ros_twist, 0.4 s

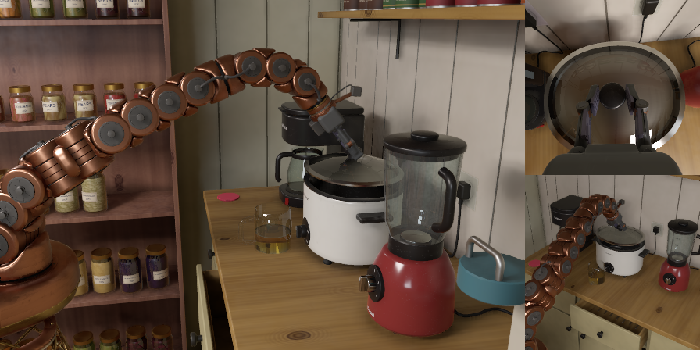R 807 -328 261, 54 -29 -79, -48 -88 0, 42. Camera -119 -1235 588, 55 78 -29, 81 -58 -1

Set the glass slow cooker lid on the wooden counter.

twist: {linear: {x: -0.121, y: -0.005, z: 0.004}, angular: {x: 0.00, y: 0.00, z: 0.00}}
gripper: {position: 0.033}
